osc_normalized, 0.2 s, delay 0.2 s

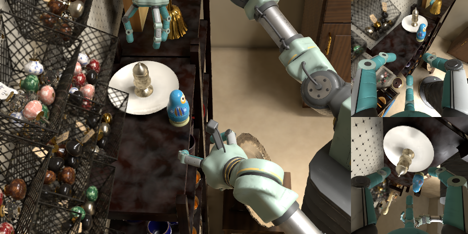R 250 -649 149, 41 34 -85, -65 76 0, 90, tips 0 -54 147, 46 26 147, -46 26 147. L 417 -246 200, -14 -78 -61, -91 -15 39, 65, tips 0 41 146, 35 -21 146, -35 -20 146. Camera 836 264 1176, -35 -51 -79, -76 64 -7

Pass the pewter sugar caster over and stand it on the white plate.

done
